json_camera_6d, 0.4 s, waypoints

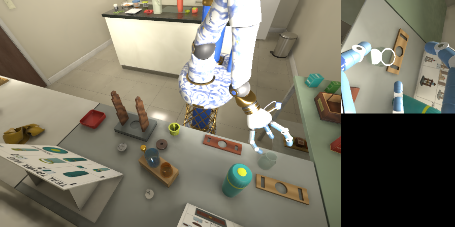R 397 114 598, 55 84 6, -44 35 -83, 97, tips 0 -57 147, 49 28 147, -49 29 147. Base. Camera 679, -5 -68 -73
{"arm": {"position": [0.397, 0.114, 0.598], "rotation": [0.712, -0.422, -0.561, -0.442, 0.352, -0.825], "gripper": 0.097, "thumb": [0.000, -0.057, 0.147], "index": [0.049, 0.028, 0.147], "middle": [-0.049, 0.029, 0.147]}, "base": [0.000, 0.000, 0.000]}

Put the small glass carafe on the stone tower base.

{"arm": {"position": [0.400, 0.120, 0.601], "rotation": [0.705, -0.424, -0.569, -0.448, 0.356, -0.820], "gripper": 0.098, "thumb": [0.000, -0.057, 0.147], "index": [0.049, 0.028, 0.146], "middle": [-0.050, 0.029, 0.147]}, "base": [0.000, 0.000, 0.000]}
